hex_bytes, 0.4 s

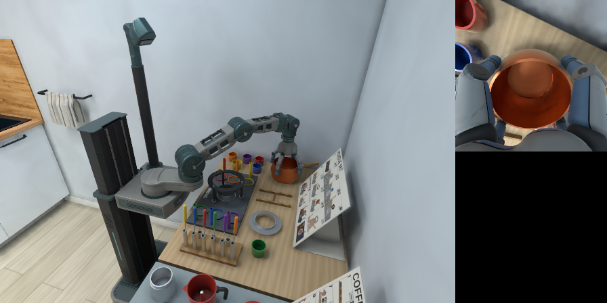R 323 746 1154, 3 100 1, 75 -1 -66, 152, tips 0 -85 157, 85 0 157, 0 86 157, -86 0 158. Base. Camera 1671, 0 49 87, 100 0 0

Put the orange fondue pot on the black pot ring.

80080080080080080030D8008E381A6AD80082A8006B082B94980082B800800800
